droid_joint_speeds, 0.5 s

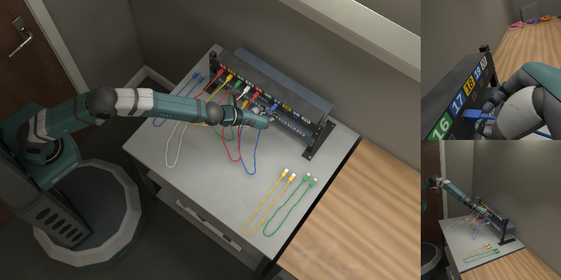R joints 37 48 71 -4 68, 736 -457 1008, 83 8 -55, 10 -100 1, 5, tips 15 32 123, 16 60 125, 6 45 62. Torso joints 573. Base. Camera 110 -866 2480, 25 29 -92, 74 -67 -1

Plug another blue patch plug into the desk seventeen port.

[0.00, -0.01, 0.02, -0.01, 0.00, 0.94, 0.000, -0.002, 0.001, -0.002, 0.005, 0.000, 0.000, -0.003, 0.015, 0.000, 0.000, 0.000, 0.000]
